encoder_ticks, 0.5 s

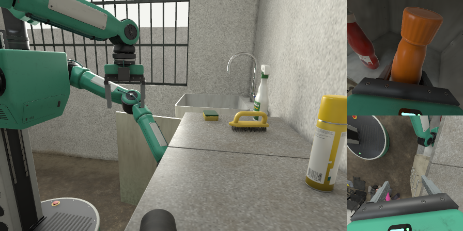R joints 132 31 -125 100 -56 76 126, 574 -159 1020, -1 0 -100, 95 31 -1, 90. L joints 72 -4 -127 41 -151 56 -64, 842 67 633, 81 32 -49, 37 -93 0, 61. Torso joints 525. Camera 831 -759 1155, -17 95 -26, 98 18 1
3546,2397,629,3183,1406,2914,3476,90,2872,1999,603,2512,335,2683,1324,61,525

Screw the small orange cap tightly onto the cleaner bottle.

3544,2397,629,3181,1406,2914,3475,90,2859,1987,600,2487,332,2683,1327,51,525
